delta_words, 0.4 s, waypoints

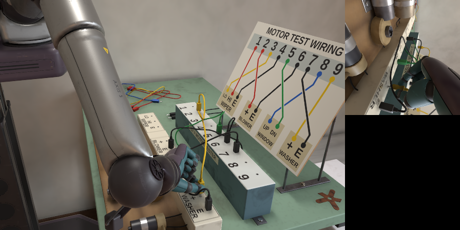R 55 404 512, 72 63 27, -31 -6 95, 0, tips 15 38 124, 16 59 126, 7 45 63, -10 43 56, -22 42 51. Base. Camera 489, 0 43 90, 100 0 0

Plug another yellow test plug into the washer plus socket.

R down 4 near 1 tipaway 0t503524489i504474488m500500500r500500500l500500500 B500500500
